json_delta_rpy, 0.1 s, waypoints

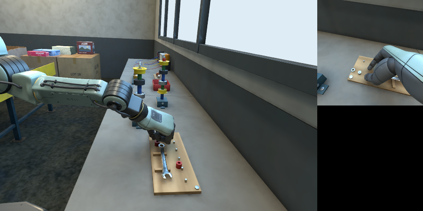R 743 -62 32, 8 46 -88, 98 -18 0, 6, tips 19 37 149, 21 73 150, 8 52 90, -13 49 80. Camera 621 -691 394, 16 92 -35, 99 -16 5

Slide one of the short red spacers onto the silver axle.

{"arm": {"position": {"x": -0.7, "y": -1.2, "z": 10.9}, "grip": 0.18, "thumb": {"thumb_x": 0.0, "thumb_y": -10.0, "thumb_z": 0.0}, "index": {"index_x": -2.0, "index_y": 11.0, "index_z": 0.0}, "middle": {"middle_x": 0.0, "middle_y": 0.0, "middle_z": 0.1}, "ring": {"ring_x": 0.0, "ring_y": 0.0, "ring_z": 0.1}}}
